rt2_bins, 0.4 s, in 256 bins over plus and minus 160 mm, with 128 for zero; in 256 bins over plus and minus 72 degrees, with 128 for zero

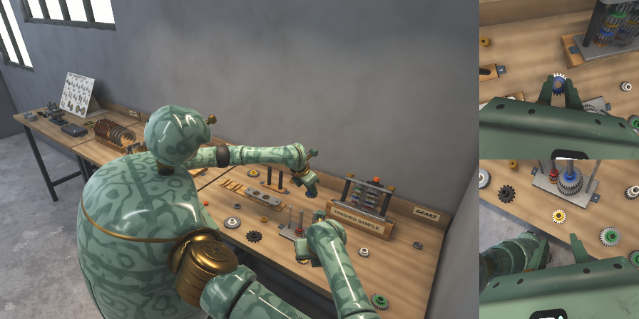R 425 -170 957, 24 44 -86, 88 -47 1, 41. L 644 71 975, 50 -3 -87, -5 -100 1, 22. Base. Camera -52 -618 1648, 42 76 -49, 87 -49 -2

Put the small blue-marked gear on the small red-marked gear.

0 128 128 128 128 128 128 159 74 92 154 129 128 152 253 128 128 128
